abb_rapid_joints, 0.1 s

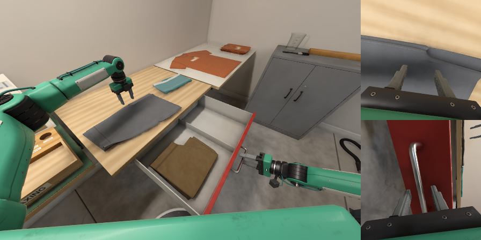R joints 33 91 -84 118 -146 -21 -70, 413 -355 63, 59 69 -42, 27 32 91, 44. L joints 89 33 -86 64 87 -92 -97, 749 276 230, 1 0 -100, 79 -62 0, 60. Torso joints 518. Base. Camera 136 -6 660, 70 -4 -71, -6 -100 0
T_ROB_R: MoveAbsJ [32.7,91.0,-84.3,118.4,-145.9,-20.7,-70.1], vmax, fine, tool0;
T_ROB_R: g_MoveTo 43.7;
T_ROB_L: MoveAbsJ [88.9,32.8,-85.8,64.1,87.3,-92.4,-97.1], vmax, fine, tool0;
T_ROB_L: g_MoveTo 59.5;
Set_torso [517.8];
Set_base [0.0,0.0,0.0];

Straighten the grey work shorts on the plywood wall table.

T_ROB_R: MoveAbsJ [32.0,94.0,-84.5,119.1,-147.0,-22.9,-68.7], vmax, fine, tool0;
